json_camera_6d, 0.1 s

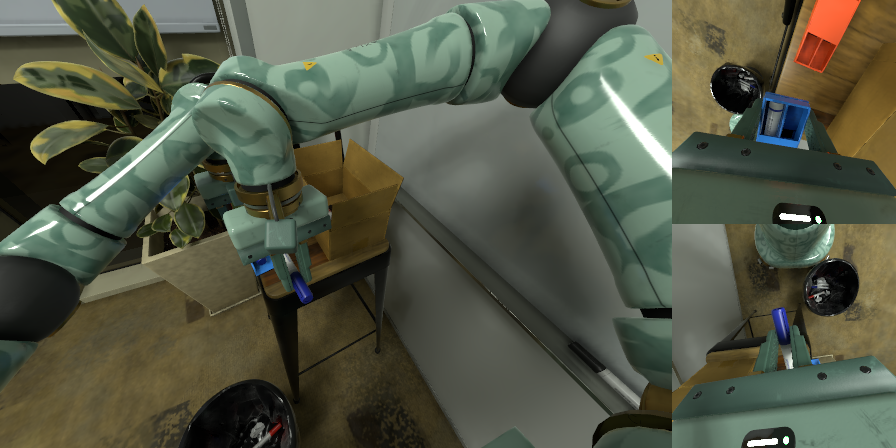R -57 75 321, 9 82 57, -85 36 -38, 18. L -187 -6 474, -2 71 70, 84 -37 40, 55. Base. Head -20 43. Camera 1205, 0 -73 -68
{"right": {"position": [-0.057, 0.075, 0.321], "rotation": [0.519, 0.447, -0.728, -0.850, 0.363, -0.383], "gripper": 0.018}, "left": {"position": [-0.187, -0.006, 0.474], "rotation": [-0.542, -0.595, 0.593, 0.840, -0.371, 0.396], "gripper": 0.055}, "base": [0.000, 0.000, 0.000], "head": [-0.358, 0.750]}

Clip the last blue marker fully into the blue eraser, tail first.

{"right": {"position": [-0.063, 0.090, 0.336], "rotation": [0.529, 0.442, -0.724, -0.843, 0.368, -0.391], "gripper": 0.008}, "left": {"position": [-0.187, -0.006, 0.474], "rotation": [-0.542, -0.594, 0.594, 0.840, -0.370, 0.396], "gripper": 0.044}, "base": [0.000, 0.000, 0.000], "head": [-0.357, 0.750]}
